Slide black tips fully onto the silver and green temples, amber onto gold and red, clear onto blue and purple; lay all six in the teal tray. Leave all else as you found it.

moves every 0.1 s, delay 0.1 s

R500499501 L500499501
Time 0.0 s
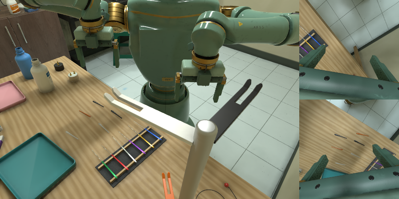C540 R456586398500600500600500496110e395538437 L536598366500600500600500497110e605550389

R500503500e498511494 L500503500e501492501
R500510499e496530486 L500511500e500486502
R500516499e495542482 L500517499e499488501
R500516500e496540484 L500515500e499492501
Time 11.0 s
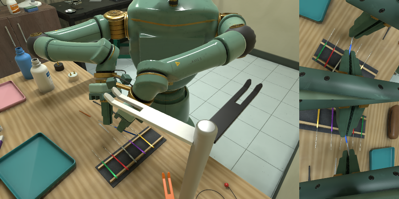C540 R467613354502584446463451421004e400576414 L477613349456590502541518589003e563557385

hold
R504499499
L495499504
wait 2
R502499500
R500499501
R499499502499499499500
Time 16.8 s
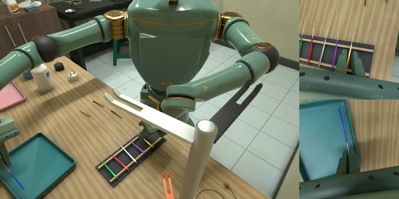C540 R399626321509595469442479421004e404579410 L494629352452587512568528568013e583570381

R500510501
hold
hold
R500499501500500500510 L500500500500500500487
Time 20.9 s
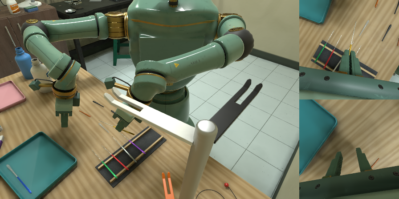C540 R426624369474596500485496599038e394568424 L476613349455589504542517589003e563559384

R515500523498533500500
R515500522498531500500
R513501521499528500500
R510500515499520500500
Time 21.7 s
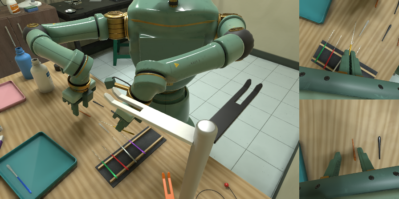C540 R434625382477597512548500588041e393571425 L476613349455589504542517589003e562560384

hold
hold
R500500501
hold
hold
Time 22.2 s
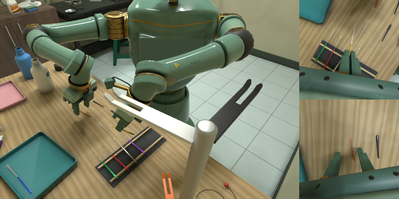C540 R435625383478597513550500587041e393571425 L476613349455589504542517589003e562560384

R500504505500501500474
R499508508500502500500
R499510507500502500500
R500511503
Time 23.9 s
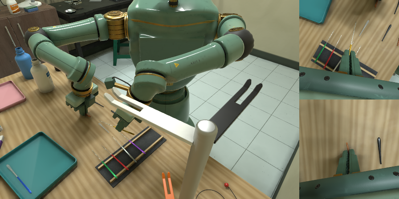C540 R434630385478597513551500586004e392574426 L476613349455589504542517589003e563560384

R501475497502485499500
R501481495504474498500
R502488495505469498500
R502492495505467499500e504488495
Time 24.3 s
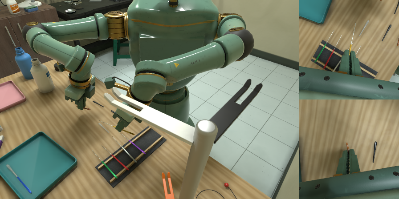C540 R435622383476597511521495598004e393569425 L476613349455589504542517589003e562560384

R502494494505467500500e504487495
R502495494505467500500
R502496494505467500500
R502496494505467501500
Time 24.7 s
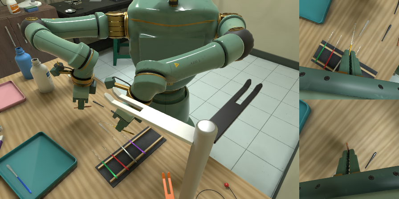C540 R436620380472596505472487595004e395564423 L476613349455589504542517589003e562559385

R502496494505467502500
R502496494505467503500
R502497494504467503500
R502497493503467504500
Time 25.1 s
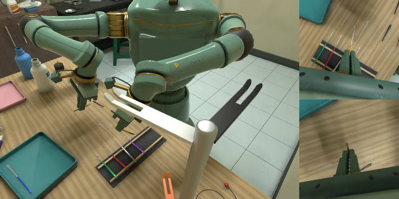C540 R437619378467594497431479569004e396561422 L476613349455589504542517589003e562559384

R502496493503467504500
R503496493503467504500
R503496493502467504500
R503496493501467505500
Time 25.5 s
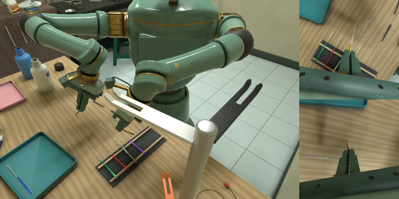C540 R438617374466593484408471528004e396559423 L476613349455589504542517589003e562559384

R502496490501467505500
R503497488500467505500
R503497486499467505500
R503496486499467505500e494499511
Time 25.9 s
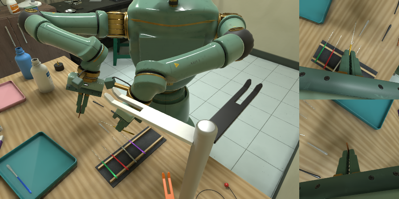C540 R439616369471590468409464482004e394559426 L476613349455589504542517589003e562559384

R504496487498467505500e494499513
R505496488497467504500
R505496491497467504500
R507497493497467504500
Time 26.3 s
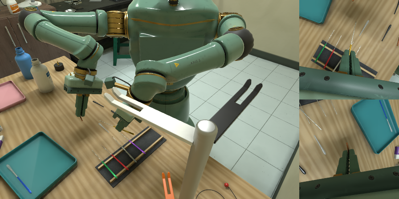C540 R441615364484587453431456443004e391560432 L476613349455589504542517589003e562559385

R510496495496468503500
R512496498496470502500
R516497500497479501500
R518499500498490500500
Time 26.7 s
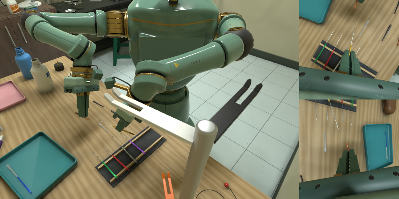C540 R446613363502584446461450422004e388563437 L476613349455589504542517589003e562559385

R512499500499497500500
R504499501500499500500
hold
hold
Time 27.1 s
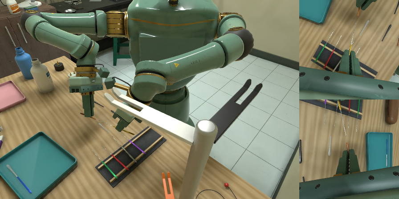C540 R449613363503584445464450421004e389563436 L476613349455589504542517589003e562559385

hold
R503499498
R506498496
R507498496
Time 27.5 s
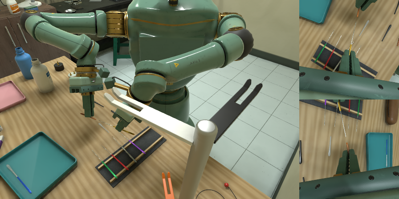C540 R450613362503584445463450421004e390562434 L476613349455589504542517589003e562559385

R505499498
hold
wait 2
R501499501
R502499500
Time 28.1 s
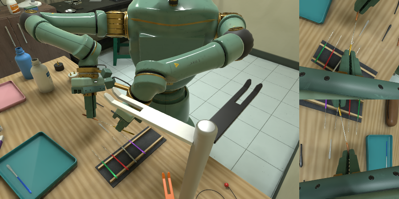C540 R452613361503584445464450421004e390561433 L476613349455589504542517589003e562559385

R502499500
R502499500
R502499500
R502499500
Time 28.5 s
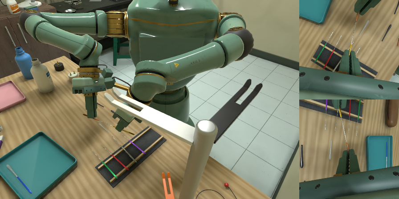C540 R452613361503584445464450421004e391561432 L476613349455589504542517589003e562559385

R502500499
R503500499
hold
hold
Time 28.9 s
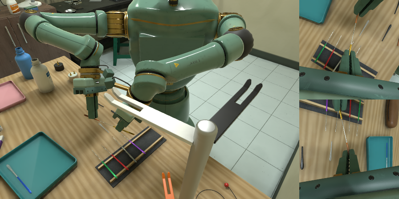C540 R453613360503584445463450421004e391561431 L476613349455589504542517589003e562559385

hold
R504499499
R509499496
R513499494e509491485
R516499493
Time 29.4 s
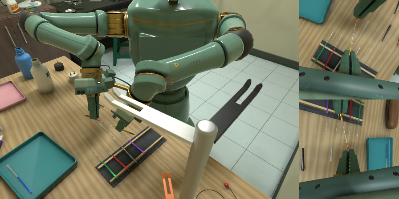C540 R456613359503584445463450421004e393559427 L476613349455589504542517589003e562559385

R517499492
R517499492
R516499492
R517498492
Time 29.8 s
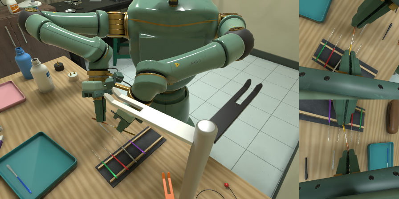C540 R462613356502584446463450421004e398557420 L477613349456590503542517589003e563559384

R514499494
R511499496
R507499498
hold
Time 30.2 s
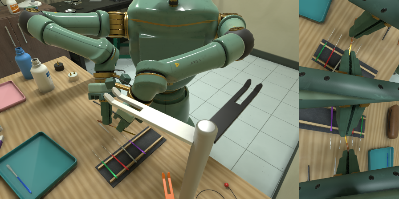C540 R466613354502584446463450422004e401556416 L477613349456590503542517589003e563559384

hold
hold
R501499501
R499499502
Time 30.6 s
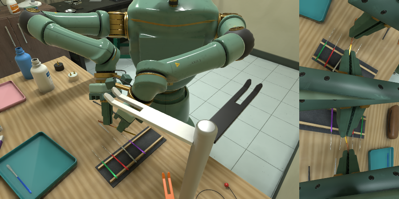C540 R467613354502584446463450422003e401556416 L477613349456590503542517589003e563559384

R498499502
R497499502
hold
hold
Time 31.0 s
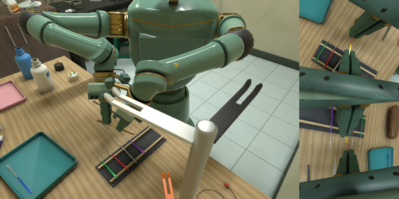C540 R465613355503584445464450421003e400556418 L476613349455589504541517589003e562559385

hold
L501500500500500500519
hold
hold
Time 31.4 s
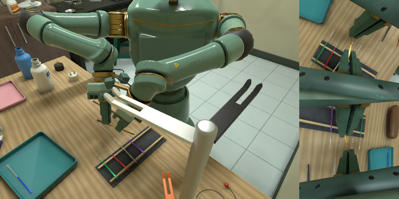C540 R465613355503584445464450421003e400557418 L476613349455589504541517589022e562560384

L500499501
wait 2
R500499501 L507491499
L515483496499501500509
L520481494497508502500
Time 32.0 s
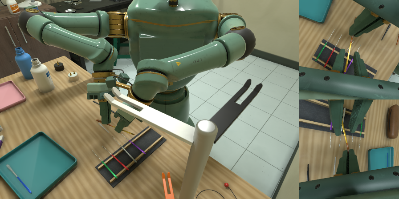C540 R465613355503584445463450421003e400557418 L479610349455589504542517589024e565557384

R500499500 L520485494496514503500
R495500498501500500500 L513492496497510502500
R488500496502501500500 L506500498498505501507
R476499491503502499500 L504520499498507501500e503511497
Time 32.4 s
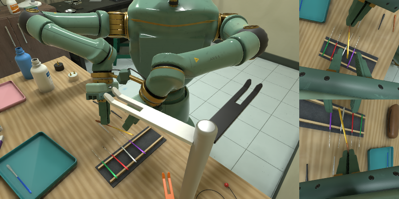C540 R463613354503584447463451421003e399557419 L485606347453588506553523581038e571558383

R466498486504503498500 L506537498497511502500
R456499481505504497500 L506537498497511502500
R450498478505505497500 L504525499498507502500
R447498478506505496500 L502512500499503501500
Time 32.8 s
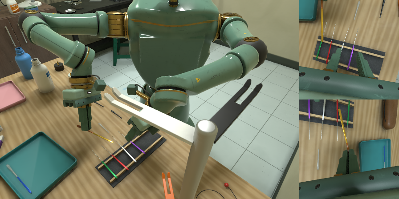C540 R445613345504588453457459420003e394560425 L487620346452587509563527572038e573567381

R447498478506505496500 L501503501500501500503
R447498477506505497500e501498499 L500500500500500500500
R447498477506505497500
R448497477505504497500
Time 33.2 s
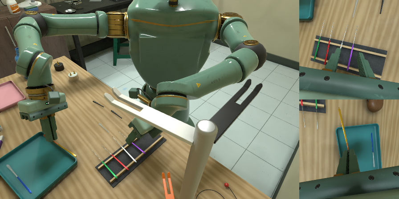C540 R423612334506592461449470419003e395560424 L487621346452587509564528572041e573568381

R450498479505504497500
R457498482505504497500 L500499501
R466498485503504498500
R478498490502502499500
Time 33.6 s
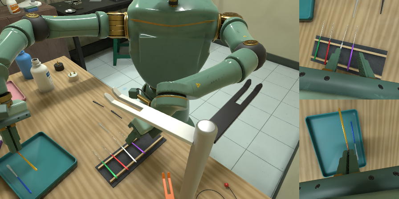C540 R404611326509594467444478420003e400561417 L487621346452587509564528572041e573568381

R488499495501501500500
R495499498
hold
hold
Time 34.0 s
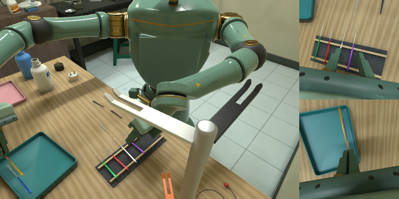C540 R401611324509594468443479421003e401561414 L487621346452587509564528572041e573568381

hold
R501511501 L500509502500501500474
R501523502 L499517503500501500472
R501533502 L498519502
R502535502500500500500 L499515501
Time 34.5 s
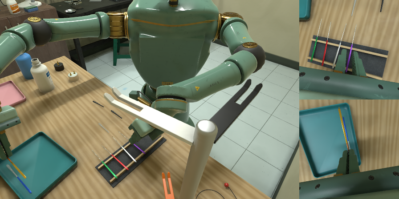C540 R401618324509594468443479421003e401565414 L487626346452587510564528571013e573571381

R502530502 L500508501
R501521502500500500500
R500510502
R500503501
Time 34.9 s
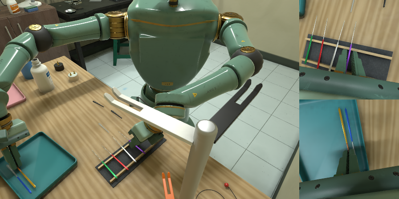C540 R402630325509595469443479421003e400569414 L487629346452587510564528571013e573573381

hold
R500500500500500500510 L500500500500500500487
R500500500500500500509
R500501501
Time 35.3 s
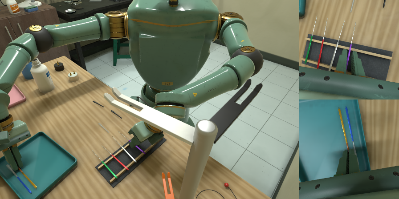C540 R402630325509595469443479421013e400569414 L487629346452587509564528571003e572573381

hold
hold
hold
R502488502 L499486501500499500500
R507476505501501500506 L496472502501497499500
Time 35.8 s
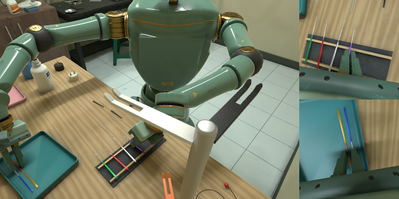C540 R402630325509595469443480421012e400568415 L487629346452587510564527572003e573572381

R524477517502502499500 L486466506503489498500
R542489529503503497505 L477469509505481496500
R551498535504503496500e488492520 L477477508505480496500e477475508
R554501536505504496506 L483485506504485497500e482482507
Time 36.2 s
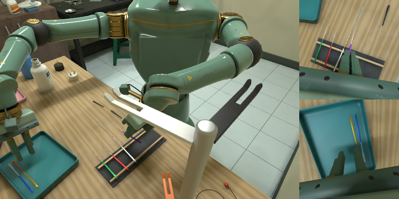C540 R414622334510595471440483422023e396564422 L479616348454589505550521584003e565561383

R555502537505504496500 L491492504502492499500e490491504
R555503537505504496506
R555502537504504496500
R555502537504503496504
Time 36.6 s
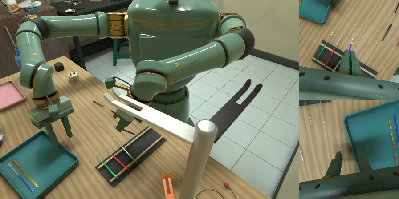C540 R436624350513596477434491425035e394563425 L476613350455589503541518589003e563559384

R550502534504503495500
R542502529504503496500
R529502521503502497500
R518501513502501498500
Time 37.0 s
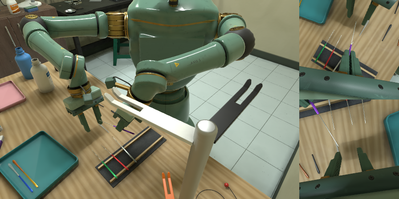C540 R455625363517597481431498428039e394564424 L476613350455589503542518589003e563559384

R509500506
hold
hold
hold
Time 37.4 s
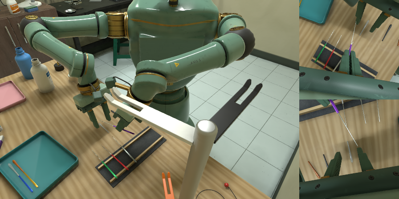C540 R458625365518597482430500428039e395564423 L476613350455589503542518589003e563559384

R500507500500500500476
R501515500500500499474
R501517500e502502497
R501513500e501500498
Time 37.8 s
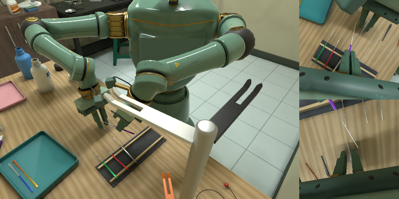C540 R459630365519597482430500428013e395565423 L476613349455589503542518589003e563559384

R501506501e501502498
hold
R500501501 L500499500
R500501501500500500487
